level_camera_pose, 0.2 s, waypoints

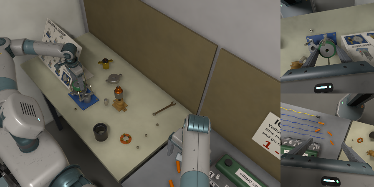R 173 885 406, 0 100 0, -72 0 69, 128. L -368 1105 1016, 0 100 1, -67 -1 74, 73. Base. Camera 1202, 0 76 65, 100 -1 0
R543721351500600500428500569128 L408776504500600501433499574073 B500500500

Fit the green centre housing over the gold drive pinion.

L408776504500600501433499574063
